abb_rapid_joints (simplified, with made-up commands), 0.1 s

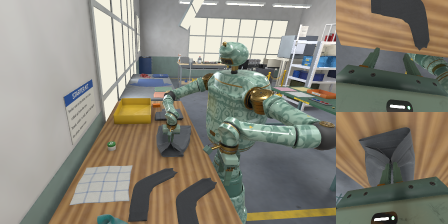R joints 70 27 -89 105 109 -124 47, 386 -131 896, -6 -24 -97, 97 -26 0, 8. L joints 66 84 -65 121 120 -107 51, 355 401 1020, -1 0 -100, -34 -94 1, 66. Torso joints 378. Base. Camera 775 879 1518, -32 -88 -36, -94 33 2
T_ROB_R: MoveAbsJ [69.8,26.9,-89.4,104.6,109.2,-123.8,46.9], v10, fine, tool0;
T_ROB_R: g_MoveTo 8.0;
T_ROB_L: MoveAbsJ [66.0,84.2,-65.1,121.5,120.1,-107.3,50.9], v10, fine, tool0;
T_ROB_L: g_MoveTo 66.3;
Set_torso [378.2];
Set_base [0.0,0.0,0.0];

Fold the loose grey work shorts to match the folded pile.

T_ROB_R: MoveAbsJ [69.4,30.3,-87.3,108.7,108.2,-122.0,45.6], v200, fine, tool0;
T_ROB_R: g_MoveTo 3.9;
T_ROB_L: MoveAbsJ [66.0,84.2,-65.1,121.6,120.1,-107.3,51.0], v10, fine, tool0;
